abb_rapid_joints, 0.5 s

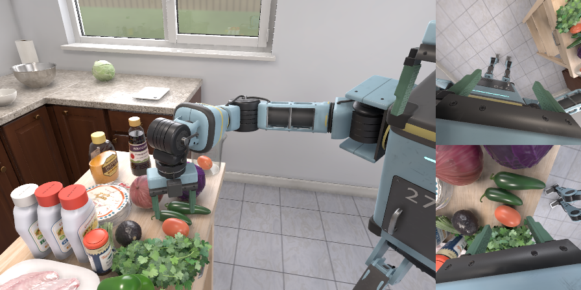R joints 96 59 -67 84 -98 100 -47, 530 -429 86, 0 1 -100, -94 33 0, 75. L joints 144 0 -64 82 -56 115 -81, 296 -49 418, 0 0 -100, 0 -100 0, 110. Torso joints 458. Camera 744 45 563, -51 -71 -49, -82 58 2
T_ROB_R: MoveAbsJ [96.1,58.7,-67.1,84.1,-98.2,99.6,-47.2], vmax, fine, tool0;
T_ROB_R: g_MoveTo 75.1;
T_ROB_L: MoveAbsJ [144.2,-0.4,-64.0,82.4,-55.7,115.3,-81.0], vmax, fine, tool0;
T_ROB_L: g_MoveTo 110.0;
Set_torso [458.5];

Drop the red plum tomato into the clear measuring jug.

T_ROB_R: MoveAbsJ [90.1,58.7,-68.6,83.7,-100.5,92.5,-47.6], vmax, fine, tool0;
